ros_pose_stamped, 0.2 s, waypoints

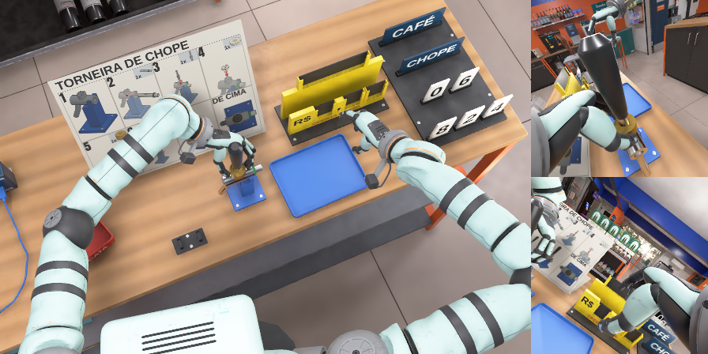R 527 -287 1078, 26 32 -91, 87 32 36, 40, tips 12 3 104, 13 76 105, 5 36 62. L 492 -51 996, -45 -15 -88, -34 94 1, 36, tips 15 -15 104, 18 -64 105, 4 -64 105. Base. Camera 18 -85 2197, 35 -2 -94, -5 -100 0
right_pose: {position: {x: 0.5272, y: -0.2869, z: 1.0785}, orientation: {x: 0.543, y: 0.812, z: 0.212, w: 0.019}}
right_gripper: {position: 0.0403}
right_thumb: {thumb_x: 0.0124, thumb_y: 0.0029, thumb_z: 0.1042}
right_index: {index_x: 0.0127, index_y: 0.0756, index_z: 0.1055}
right_middle: {middle_x: 0.0047, middle_y: 0.0361, middle_z: 0.0624}
left_pose: {position: {x: 0.4924, y: -0.0509, z: 0.9955}, orientation: {x: 0.169, y: -0.955, z: 0.037, w: 0.240}}
left_gripper: {position: 0.0357}
left_thumb: {thumb_x: 0.0148, thumb_y: -0.0154, thumb_z: 0.1039}
left_index: {index_x: 0.0178, index_y: -0.0636, index_z: 0.1052}
left_middle: {middle_x: 0.0038, middle_y: -0.0638, middle_z: 0.1047}
base: {forward: 0.0000, left: 0.0000, turn_left: 0.000}

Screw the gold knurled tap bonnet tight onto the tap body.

right_pose: {position: {x: 0.5264, y: -0.2866, z: 1.0788}, orientation: {x: 0.544, y: 0.812, z: 0.211, w: 0.019}}
right_thumb: {thumb_x: 0.0125, thumb_y: 0.0030, thumb_z: 0.1042}
right_index: {index_x: 0.0127, index_y: 0.0759, index_z: 0.1055}
right_middle: {middle_x: 0.0052, middle_y: 0.0362, middle_z: 0.0620}
left_pose: {position: {x: 0.4903, y: -0.0498, z: 0.9950}, orientation: {x: 0.388, y: -0.889, z: 0.092, w: 0.225}}
left_gripper: {position: 0.0389}
left_thumb: {thumb_x: 0.0138, thumb_y: -0.0134, thumb_z: 0.1039}
left_index: {index_x: 0.0178, index_y: -0.0656, index_z: 0.1052}
left_middle: {middle_x: 0.0038, middle_y: -0.0650, middle_z: 0.1047}
